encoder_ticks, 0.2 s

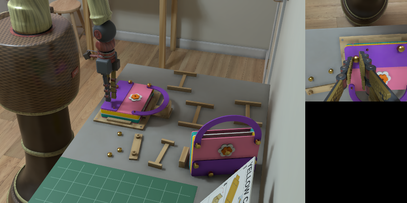R joints 17 11 51 106 -1 12 -16, 402 -113 102, 0 0 -100, 1 100 0, 15. Torso joints 357. Base. Camera 926 -1307 973, -23 79 -57, 96 28 0
2241,2174,2625,3259,2041,2180,1869,15,357,0,0,2048

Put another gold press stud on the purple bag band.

2204,2159,2635,3285,2068,2162,1880,0,357,0,0,2048
